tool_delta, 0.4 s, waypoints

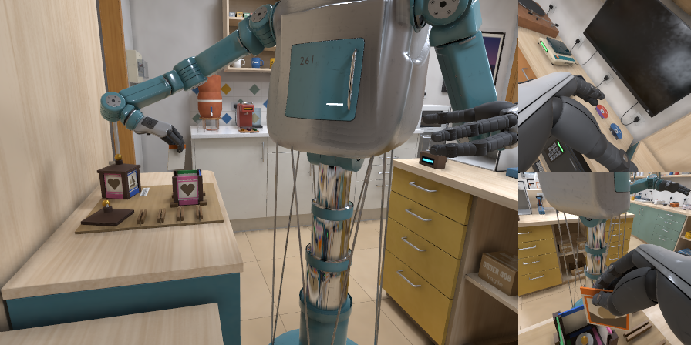R -259 176 984, 42 76 49, 83 -10 -55, 0, tips 15 43 123, 23 55 125, 6 54 124. L 255 49 446, -91 15 38, 36 -16 92, 96, tips 15 12 123, 21 -106 124, 4 -106 125. Base. Camera 375, 0 25 97, 100 -1 0

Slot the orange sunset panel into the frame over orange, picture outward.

R506476506533504458500t507541473i495477487m498479487 L500500500 B500500500
